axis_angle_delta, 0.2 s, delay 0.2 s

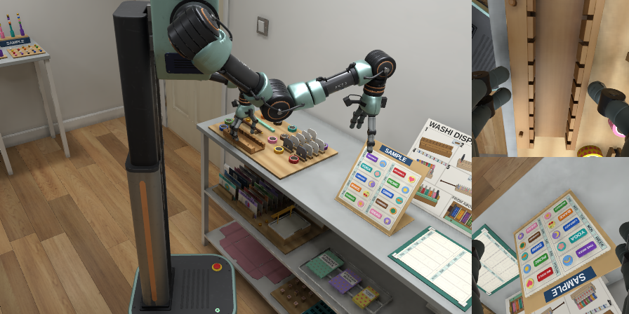R 594 -113 306, 0 0 -100, 0 100 0, 126, tips 0 -75 146, 12 74 147, -12 74 147. L 259 330 55, 0 0 -100, 82 57 0, 76, tips 0 46 146, 12 -47 147, -12 -47 147. Base. Camera 115 -1217 943, 6 84 -55, 100 -5 4

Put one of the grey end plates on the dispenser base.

right position: 0.0 0.0 0.0; rotation: 0.54 -0.84 0.04 0.1
left position: 7.5 -2.7 2.8; rotation: -0.14 0.74 -0.66 0.7; gripper: 5.2; thumb: 0.0 -0.8 0.0; index: 0.0 1.8 0.0; middle: 0.0 1.8 0.0
base: 0.0 0.0 0.0
